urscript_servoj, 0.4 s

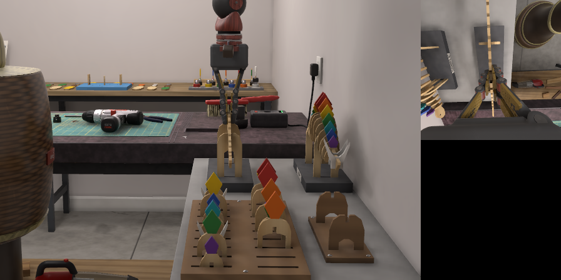R joints -22 30 31 83 0 35 -66, 598 225 144, 1 0 -100, -100 3 -1, 5. Torso joints 414. Camera 527 -1311 382, 2 98 -19, 100 -2 0
servoj([-0.3786, 0.5189, 0.5371, 1.4572, -0.0060, 0.6185, -1.1543])
rq_move(245)
set_torso([0.414])

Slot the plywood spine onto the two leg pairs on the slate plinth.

servoj([-0.3782, 0.5228, 0.5378, 1.4545, -0.0063, 0.6165, -1.1546])
rq_move(216)
